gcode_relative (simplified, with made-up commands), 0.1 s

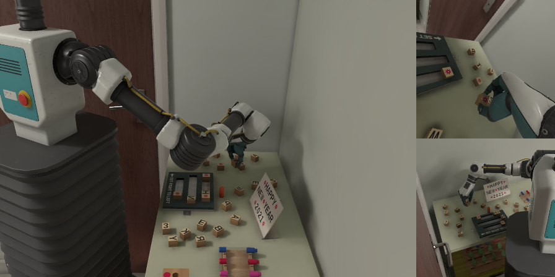R 405 -448 896, 9 -5 -100, 53 85 0, 11, tips 15 29 124, 15 66 125, 7 44 64, -10 41 57, -21 40 52. Base. Camera -671 -852 1583, 80 39 -46, 45 -89 2

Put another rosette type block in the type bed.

G91 G1 X-14.8 Y17.6 Z0.0 A0.2 B0.2 C6.3 S0.0
M100 (middle) 0.0 0.2 -1.3
